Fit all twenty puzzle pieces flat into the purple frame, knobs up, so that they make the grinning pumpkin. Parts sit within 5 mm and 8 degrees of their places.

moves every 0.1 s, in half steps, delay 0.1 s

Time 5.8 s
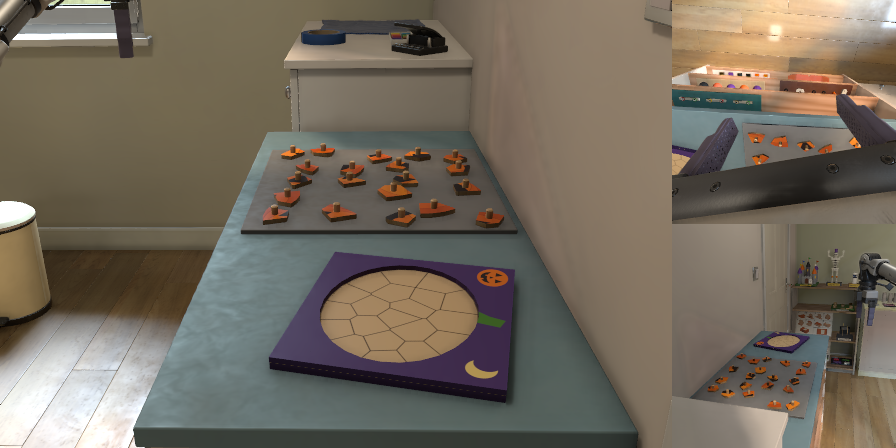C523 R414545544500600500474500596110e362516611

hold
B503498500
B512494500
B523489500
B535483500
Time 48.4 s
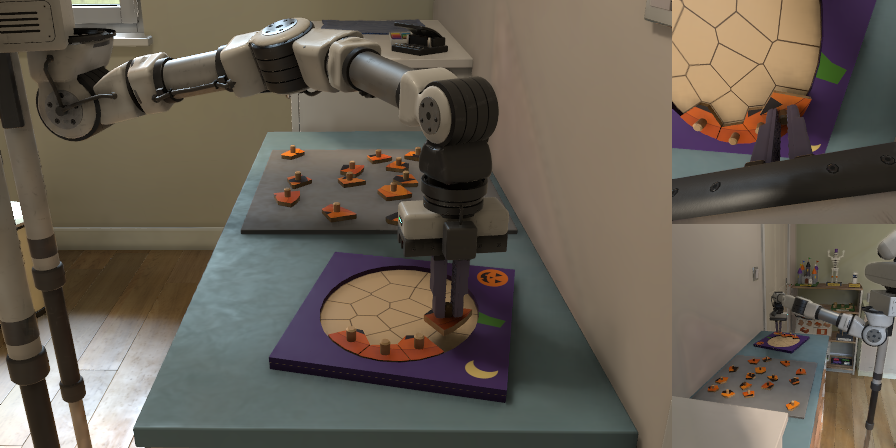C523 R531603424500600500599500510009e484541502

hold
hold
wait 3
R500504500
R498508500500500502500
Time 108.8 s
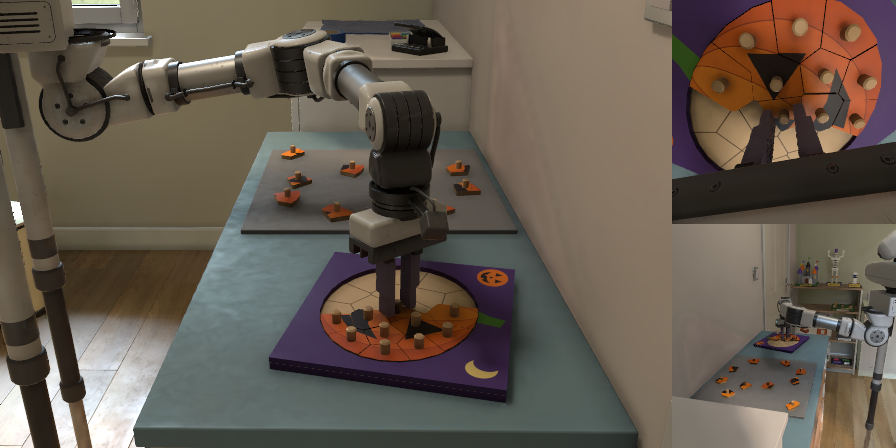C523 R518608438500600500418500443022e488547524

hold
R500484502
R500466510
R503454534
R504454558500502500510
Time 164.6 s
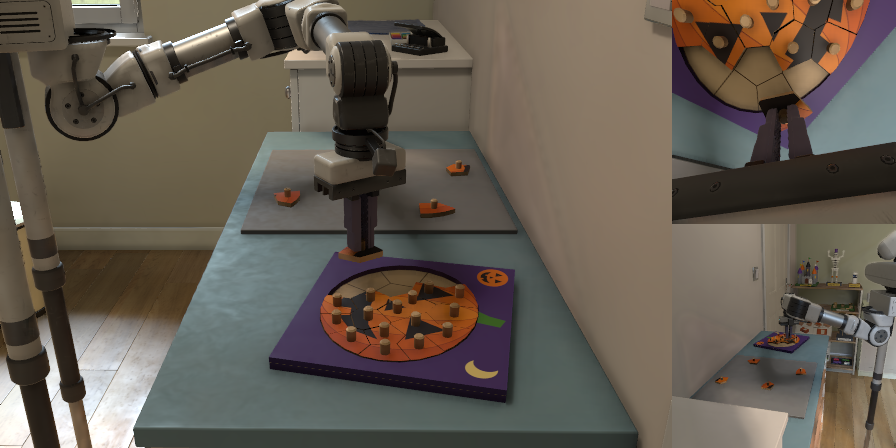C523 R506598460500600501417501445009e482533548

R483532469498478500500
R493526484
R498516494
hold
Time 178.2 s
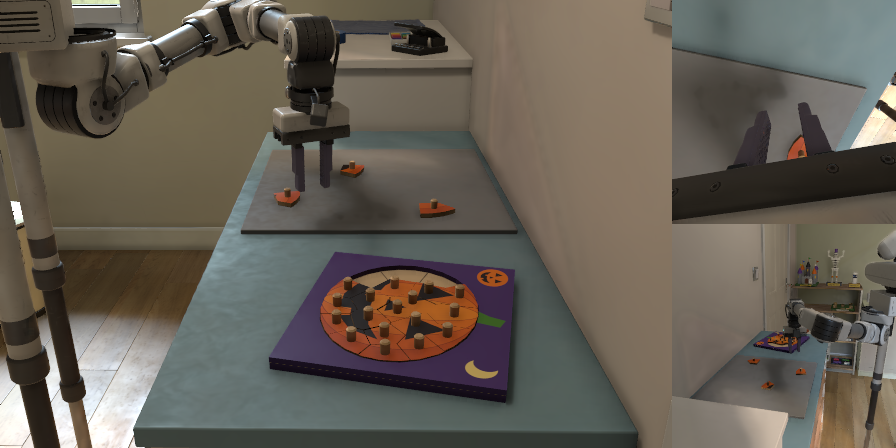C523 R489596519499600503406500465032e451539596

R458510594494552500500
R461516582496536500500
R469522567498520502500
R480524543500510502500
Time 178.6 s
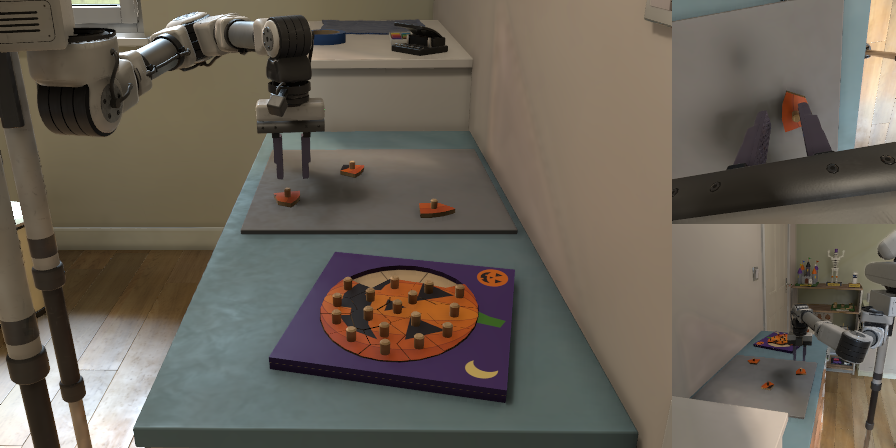C523 R480599538500600499400500496032e429549610

R489520522
R494512508
hold
R500500500
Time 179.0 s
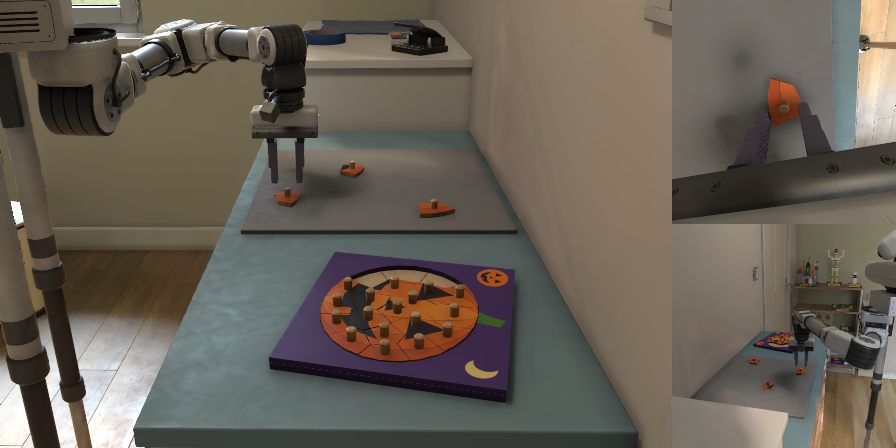C523 R478602543500600499400500499032e421553613

hold
R500502500
R500514502
R500526502
R500528500
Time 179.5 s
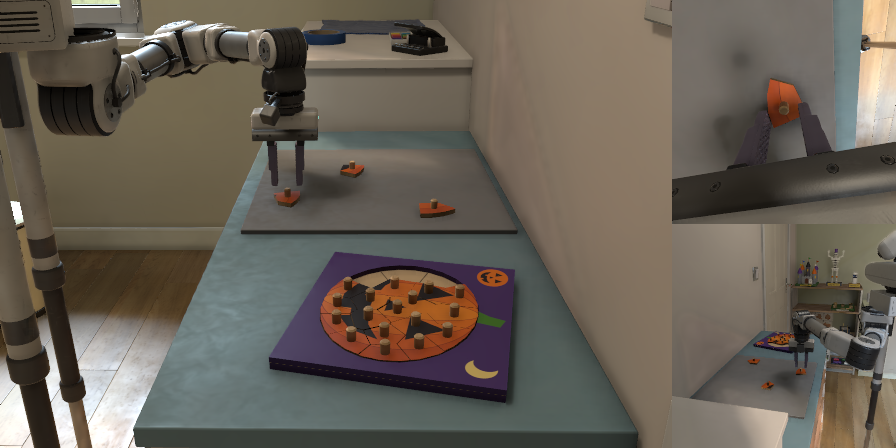C523 R478604543500600499400500498032e421553613

R500522500502500498500
R500512500
R500504500500500500500
hold
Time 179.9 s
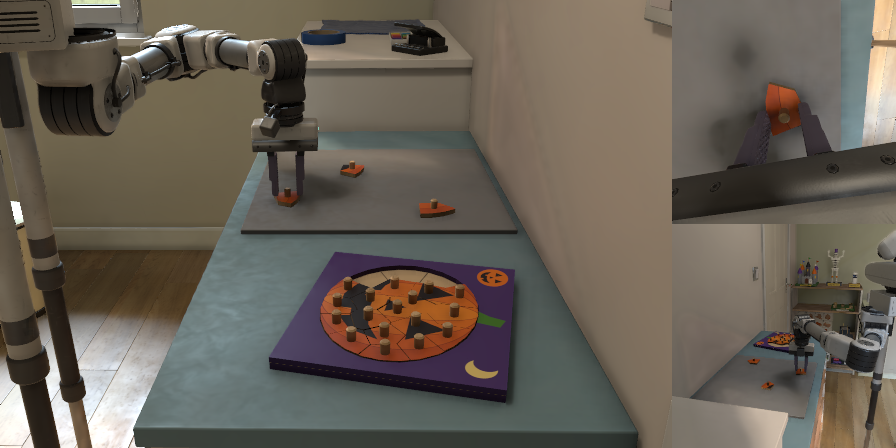C523 R478608543500600500400500498032e421555613

R500500500500500500468
hold
R500502500
hold
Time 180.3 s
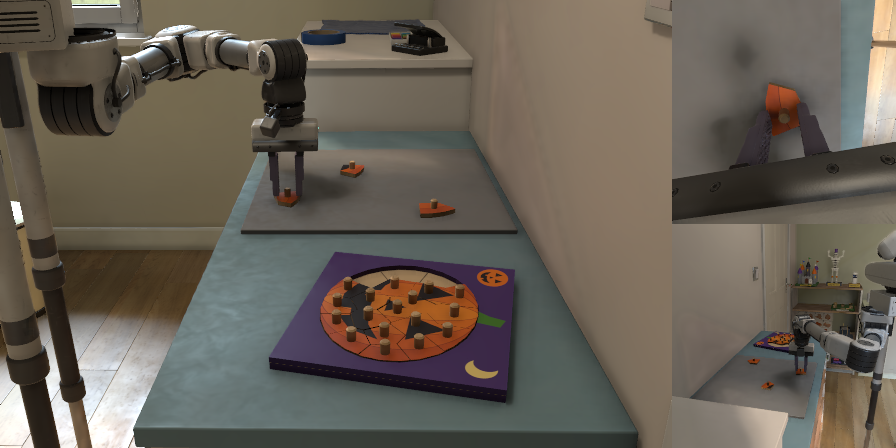C523 R478608543500600500400500498022e421555613

hold
hold
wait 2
R502482498
R506464492
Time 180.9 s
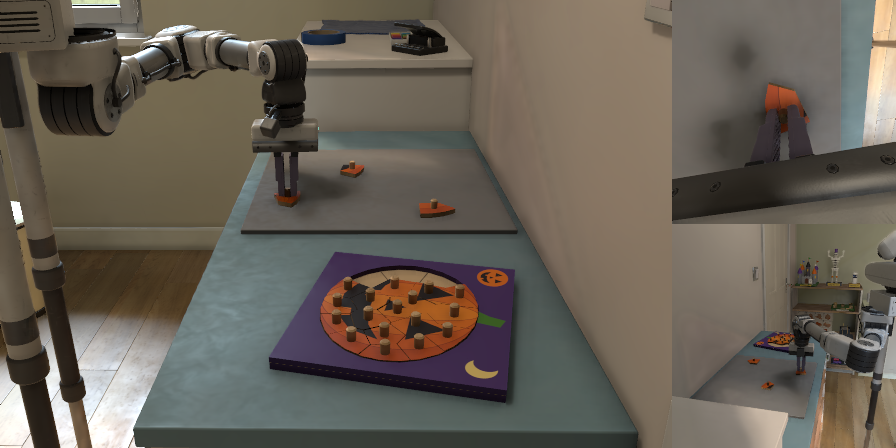C523 R478608543500600500400500498010e421555613

R517454475500494500500
R530452455500488500500
R545460434500480500500
R555470420500476500500
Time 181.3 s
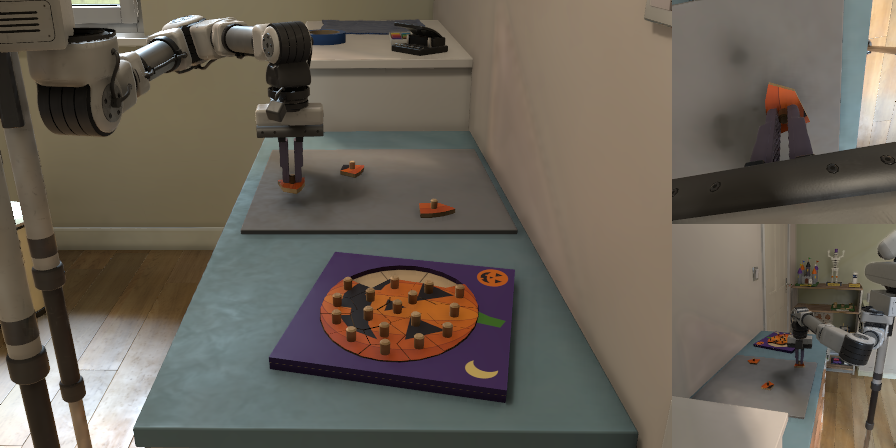C523 R482599538500600500400500494010e428550610

R561482413500474500500
R560492411500472500500
R560498411500472498500
R562500409500472498500
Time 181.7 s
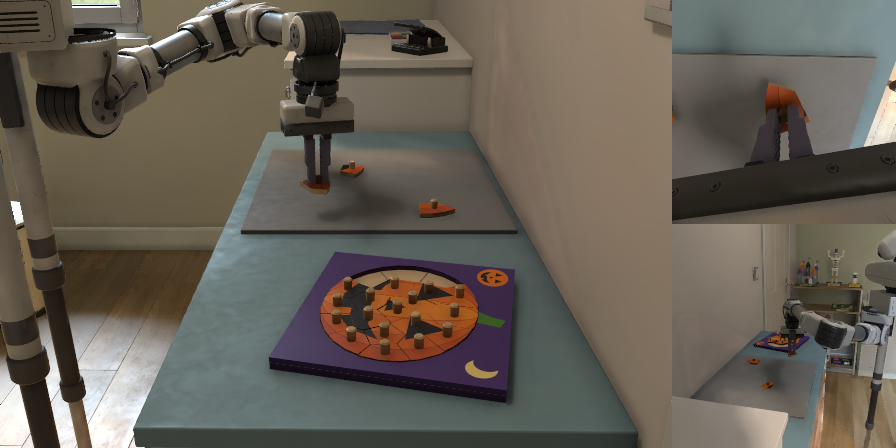C523 R494595520499600500403499475010e450542598

R562500409500474498500
R562500409500474498500
R560500411500472498500
R560502411500472500500e562502411
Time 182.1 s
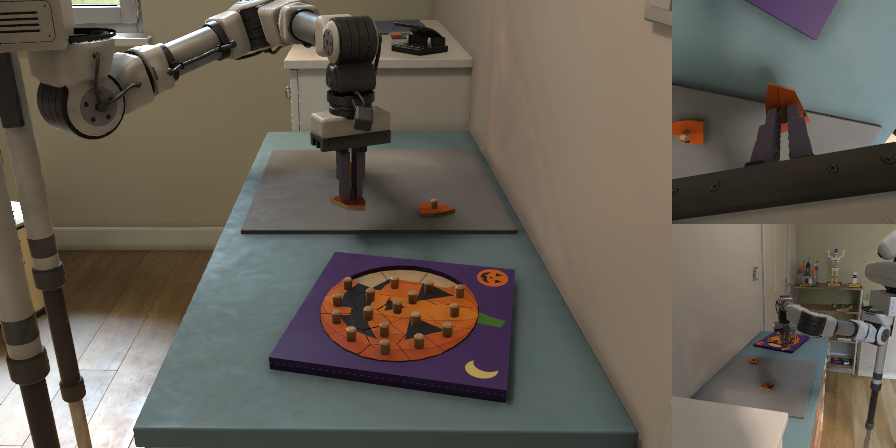C523 R507595500499600501410500456010e467539581

R562500409500474500500e556506410
R562502409500474498500
R562506411500472498500
R561514413500472498500
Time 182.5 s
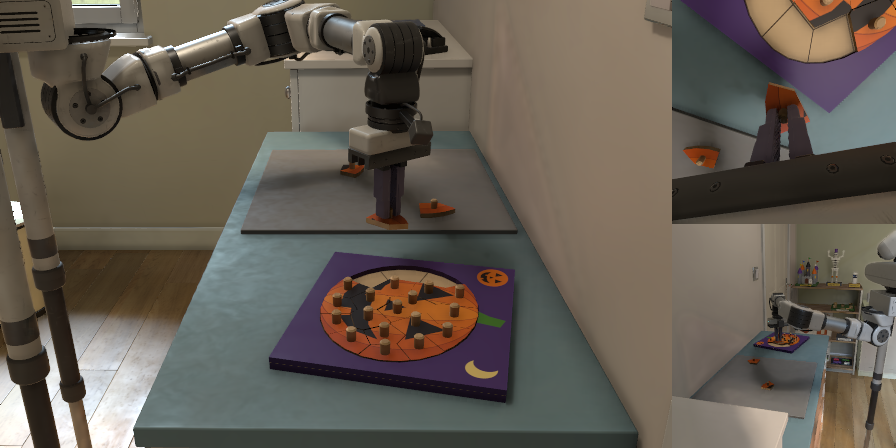C523 R520595481499600501421500439010e479539561

R555524424500476498500
R545530436498480498500
R532532457498486498500
R521532475500492500500
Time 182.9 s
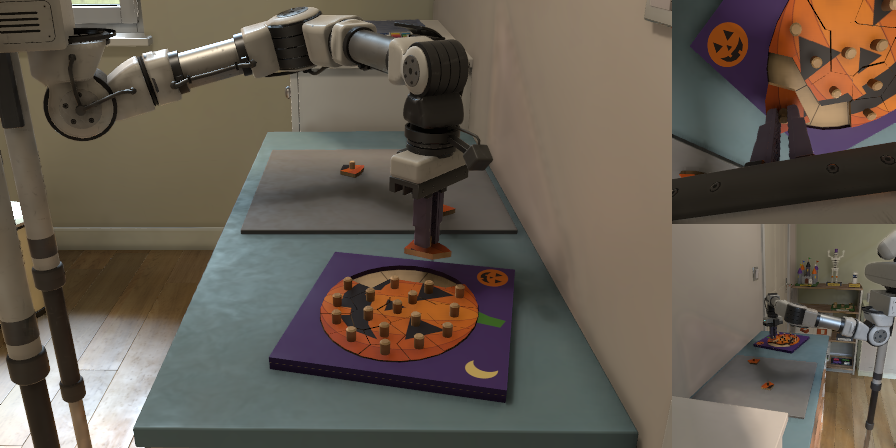C523 R531599464499600501433500426010e486542542

R510526490500496500500
R504518496
hold
hold
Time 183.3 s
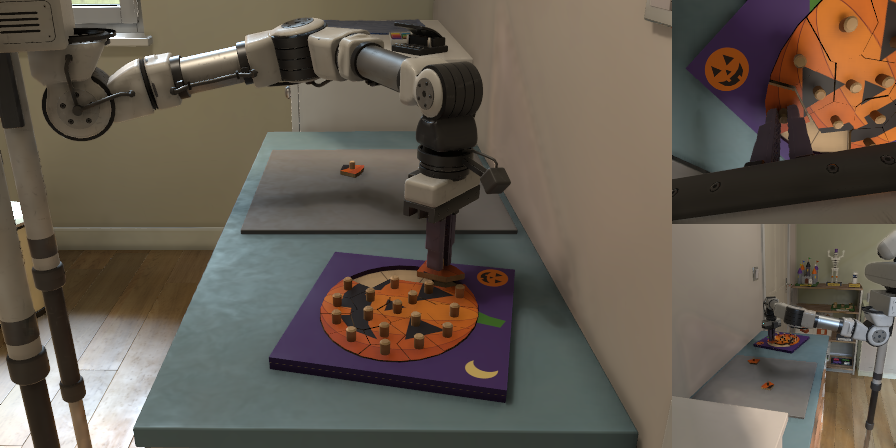C523 R533605460499600501436500423010e487545537

hold
R500502500
R498508500500502500500
R498512500
R500512500
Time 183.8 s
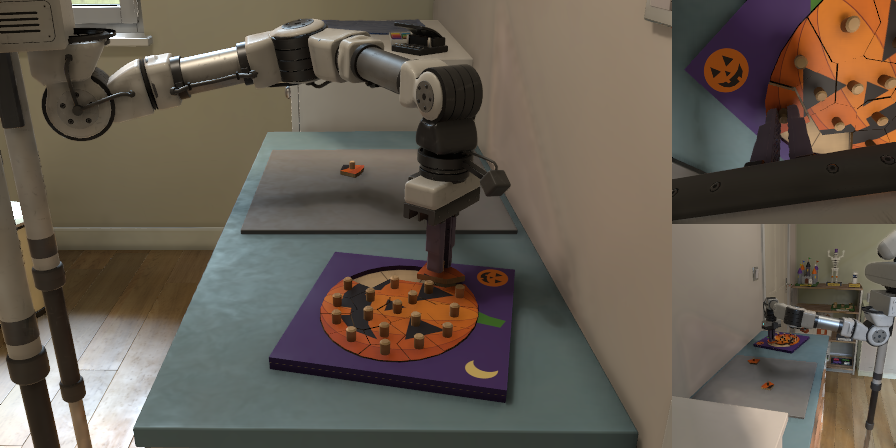C523 R533606460499600501436500423010e487545537

R500510500
R500510500
R500508500
hold
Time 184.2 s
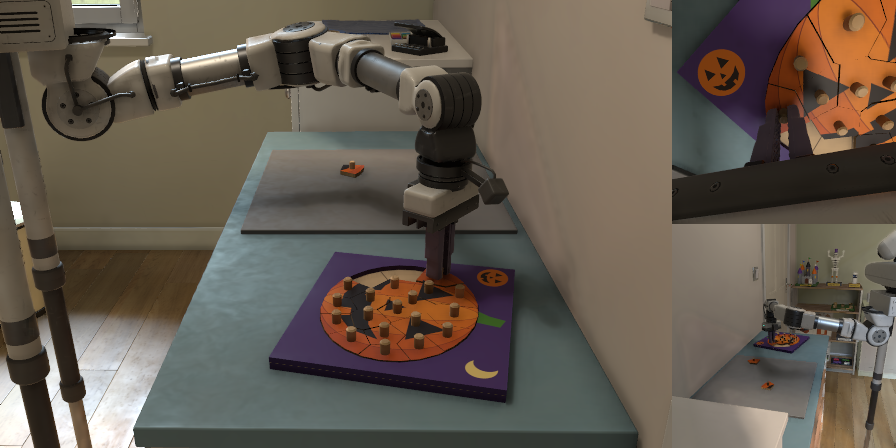C523 R533608460499600501435500424010e487546538

hold
R500502500500500500512
hold
hold
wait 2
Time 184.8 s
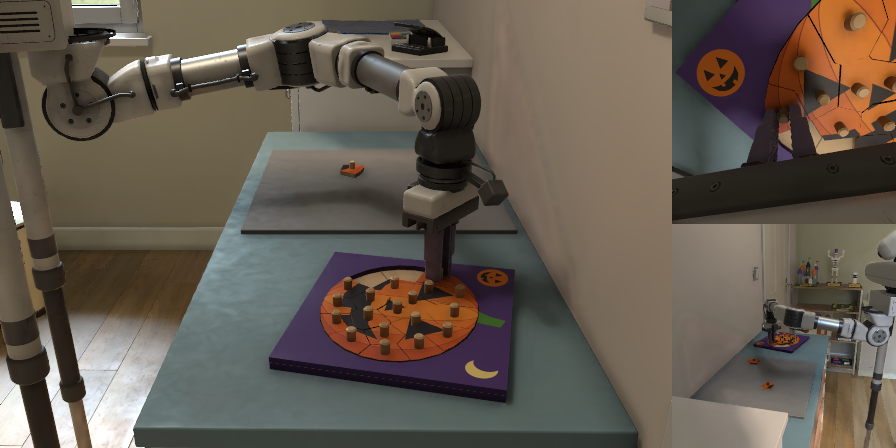C523 R533608460499600500435500424021e487547538

hold
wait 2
R500482502
R498464510500502500500
R493454532500508500500
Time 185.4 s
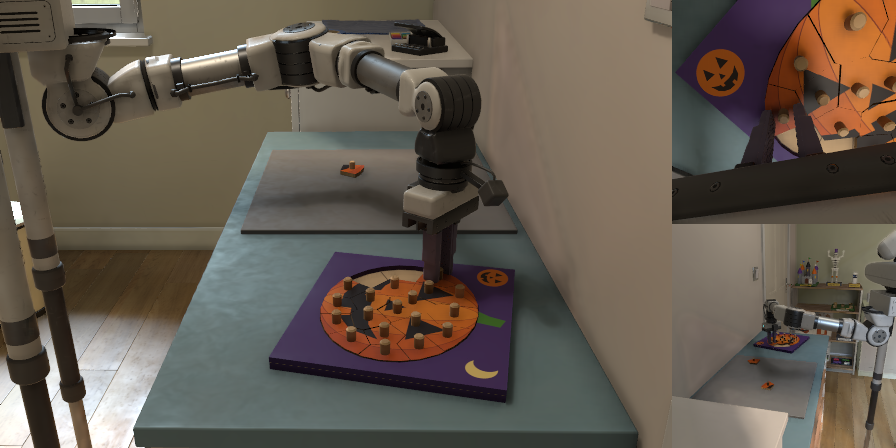C523 R533607460499600500435500424022e487546538

R488456557500518500510
R483462581500530500500
R478472597500538502500
R476484607500542502500
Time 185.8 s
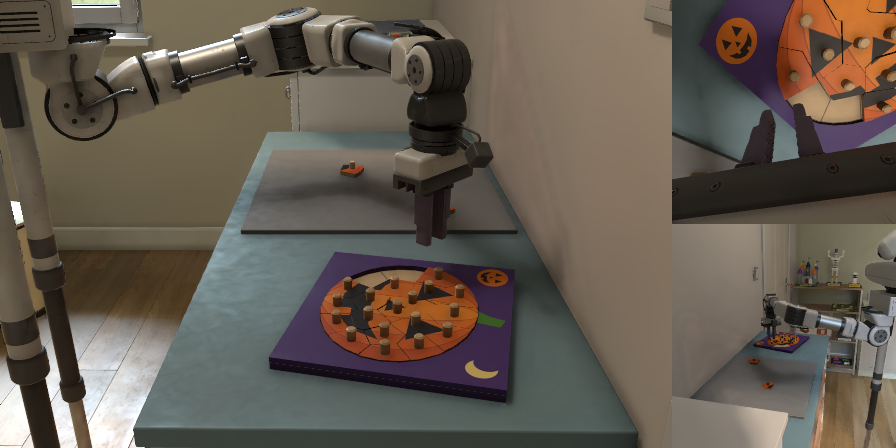C523 R531598471499600500426500433022e484541548

R476494609500542500500
R476500609500542500500
R476502609500542502500
R476500607500542502500
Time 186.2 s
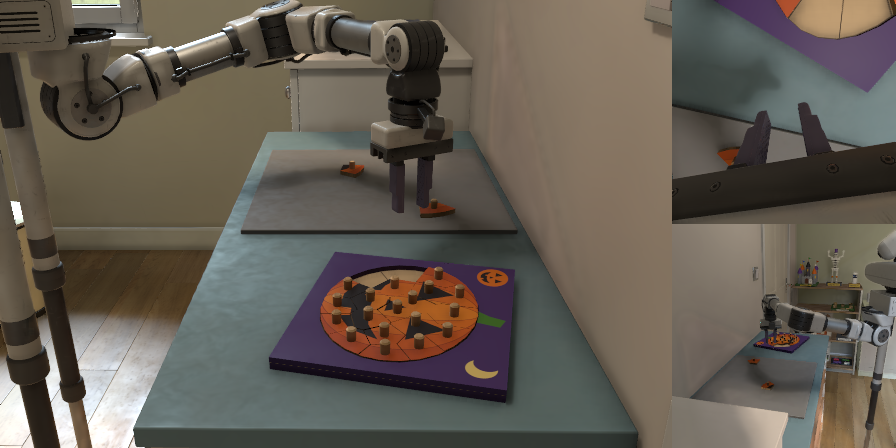C523 R526596495500600500409500458032e475541569

R476500607500542500500
R476500609500542500500
R476500609502542502500
R476500609502542502500
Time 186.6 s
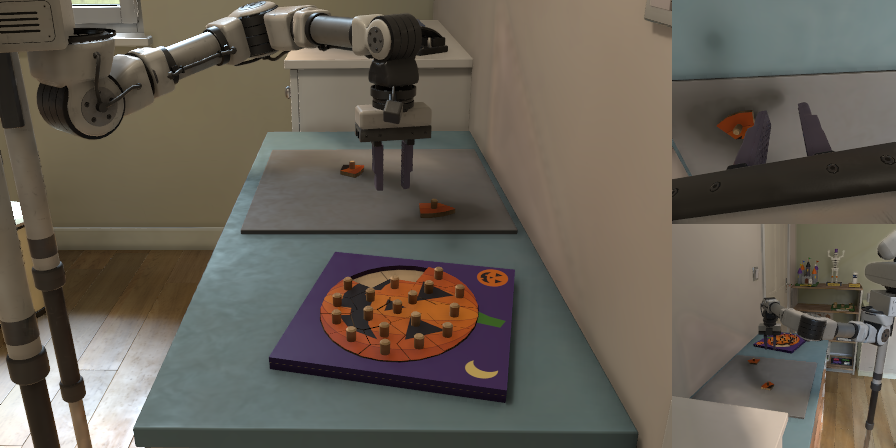C523 R521596518500600500401500488032e463543587

R476500607500542500500
R476500609500542500500e432524555
R478502607500542502500
R478500607500542502500
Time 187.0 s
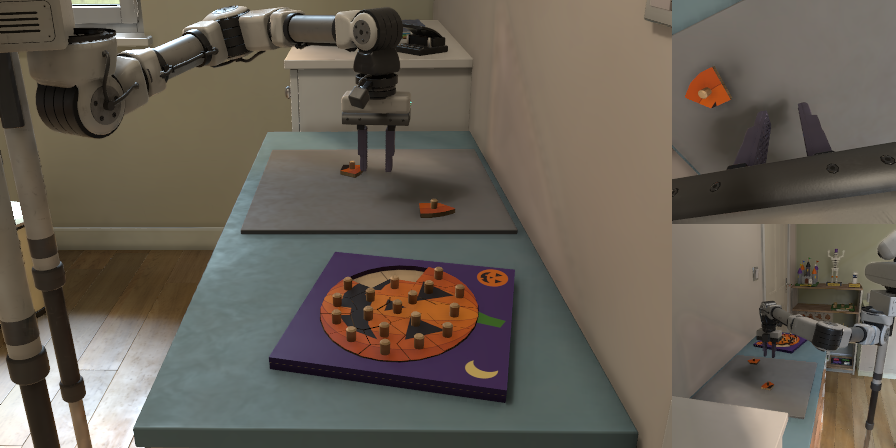C523 R516596541500600500402500519032e448546600

R476502609500544500500
R476504609500544500500
R478510605500540500500
R482516593500530500500
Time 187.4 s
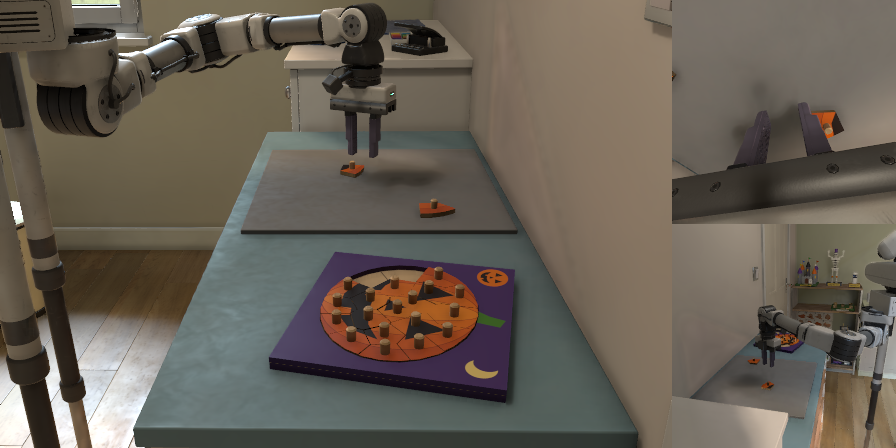C523 R512596564500600499413501549032e433550608

R483522575502518500500
R490524548
R495520526
R498512510
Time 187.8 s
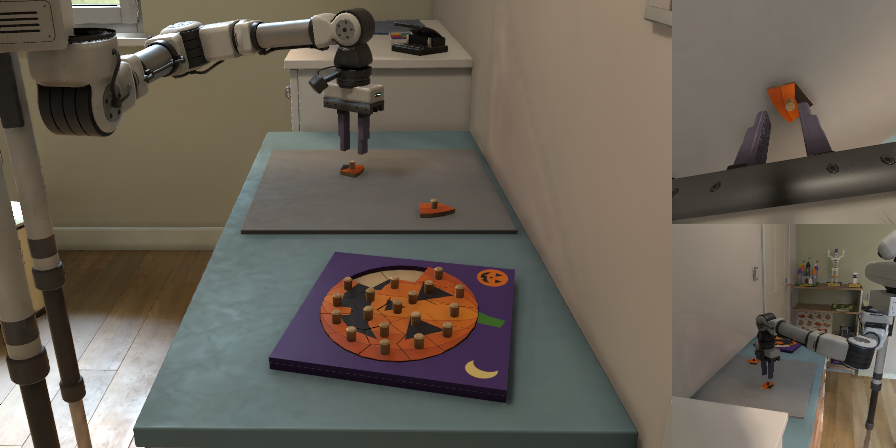C523 R508600580500600499421501562032e424554612

hold
hold
hold
R498516498500500502500
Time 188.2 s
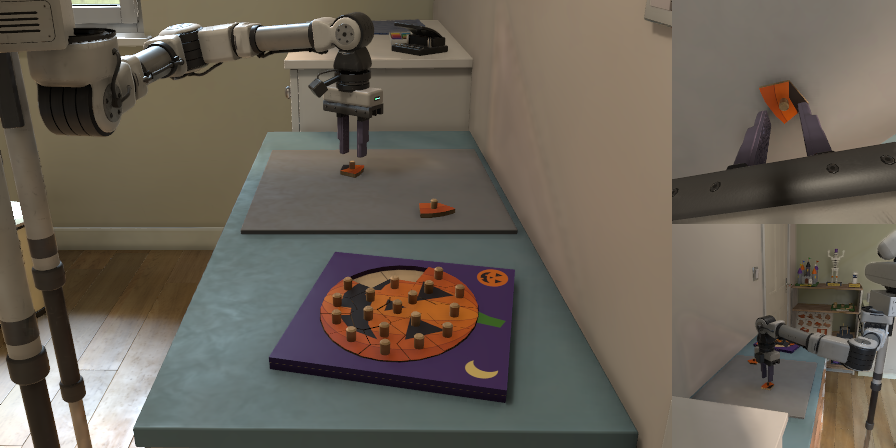C523 R508602582500600500421500561032e424554612

R498530498
R498532498
R498524498500500500468
R500514500
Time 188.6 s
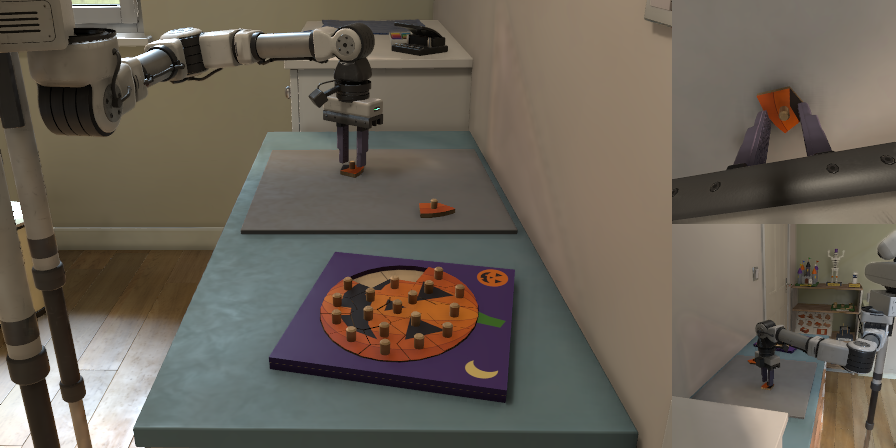C523 R508607581499600500421500561032e424557612

hold
R500502500
hold
hold
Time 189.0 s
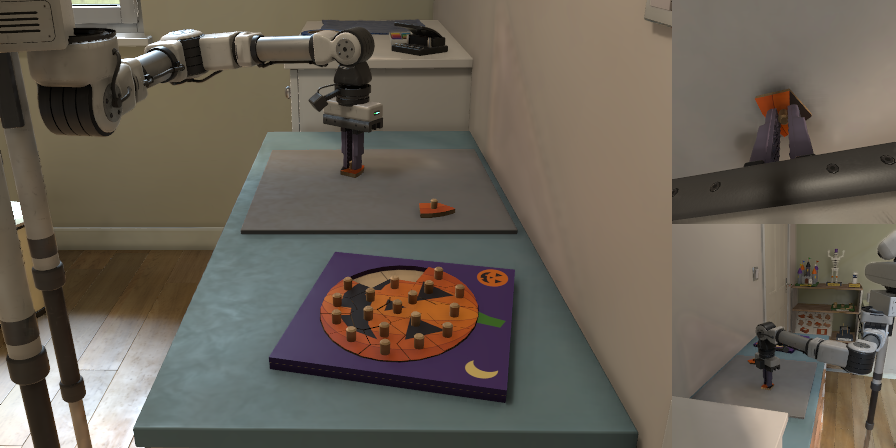C523 R508609581499600500421500561010e424557613

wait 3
R500484498
R502466492500498500500
R501452474500486500500
R502450450500472500500
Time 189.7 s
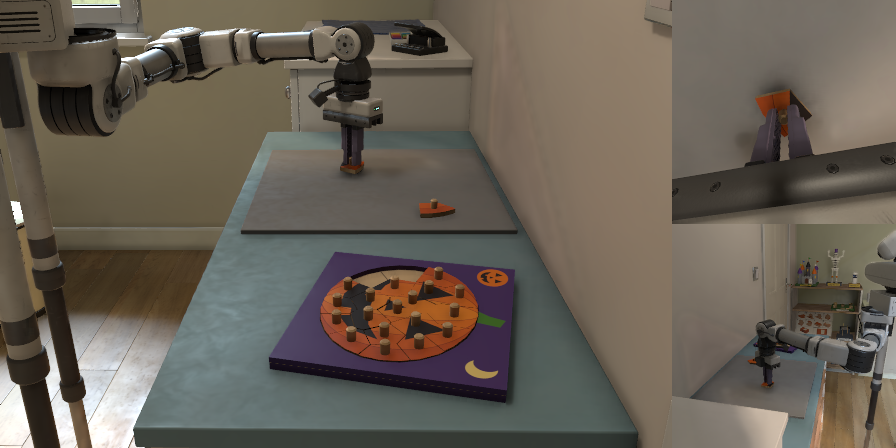C523 R508605581499600500421500561010e424556612

R503458424500456500500
R504468406500442500500
R504480398500436500500
R504490394500434498500
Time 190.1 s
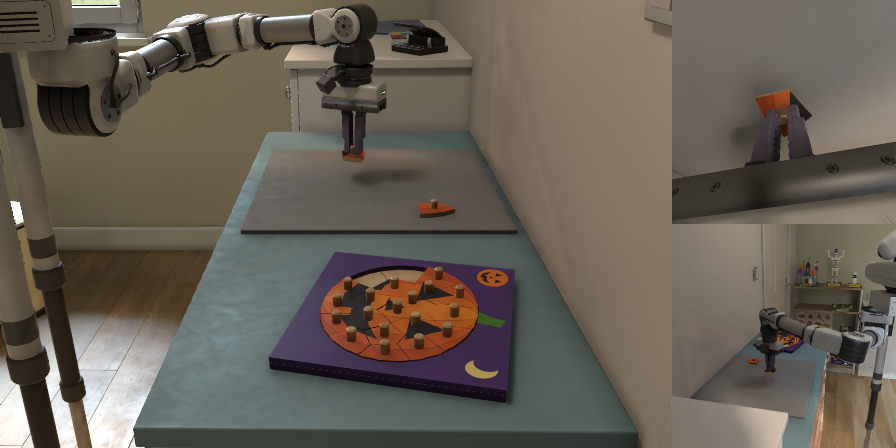C523 R508596566499600500406499534010e430549609

R504496394500434498500
R502500394498434500500
R504500394498434500500
R504500394498434500500
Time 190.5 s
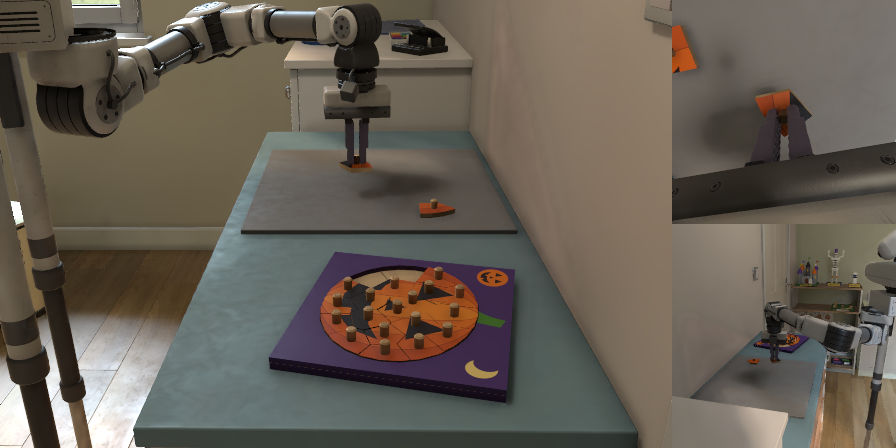C523 R509595543500600500401500487010e442543603

R504500394500434500500
R504500396500434500500e562480447
R504500396500434498500
R504500394500434498500
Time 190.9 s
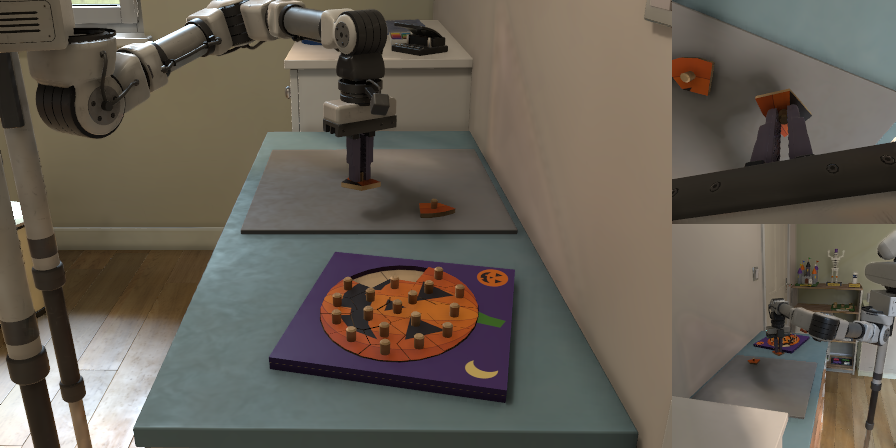C523 R509595521499600500418499443010e455538592

R504500394500434498500
R504500394498434500500
R504500394498434500500
R506502396500434500500e553500420
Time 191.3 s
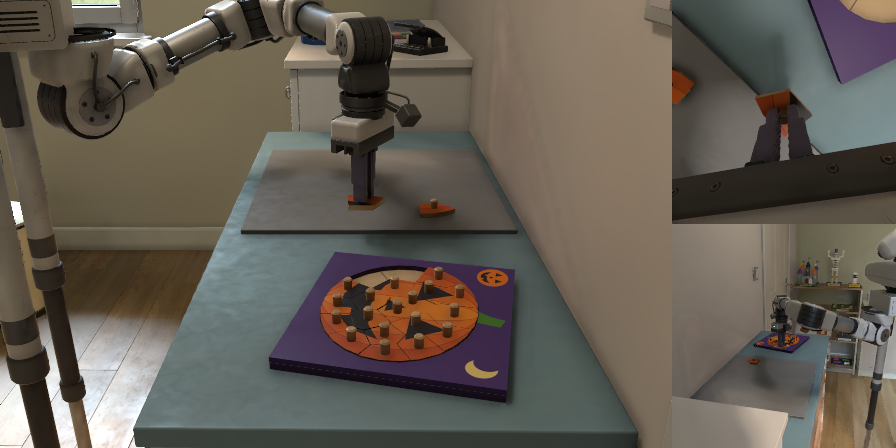C523 R510595498500600500454500411010e467533577

R504506396500434498500e553518420
R504514398498434498500e545516420
R504520408498442498500
R503526424500452500500
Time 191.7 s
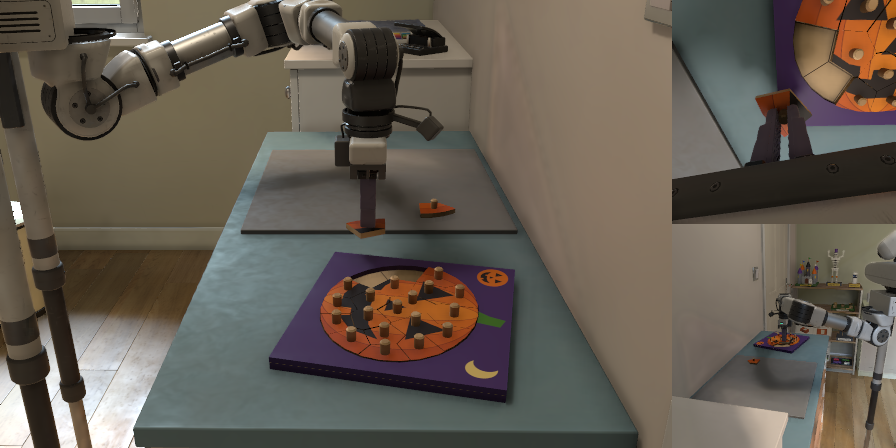C523 R511597476500600500501500400010e478534560

R502530446500466500500
R501532468500478500500
R501524484498488500500
R500516494
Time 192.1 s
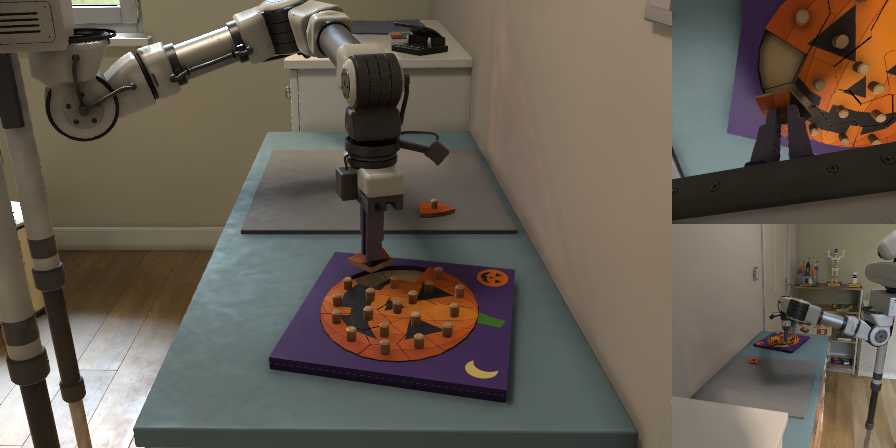C523 R511603463500600500528500404010e482535548

hold
hold
hold
R500502500500502498500
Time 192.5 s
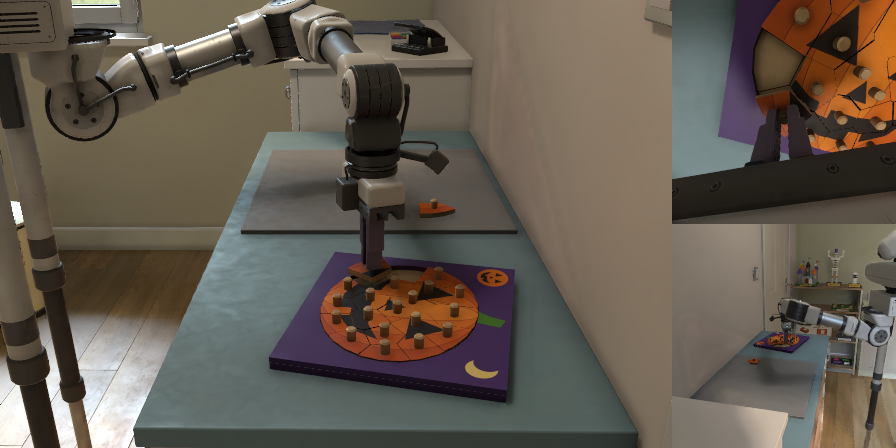C523 R511605462499600499530500404010e483536548

R498508500
R498510498
R498510498
R500510500
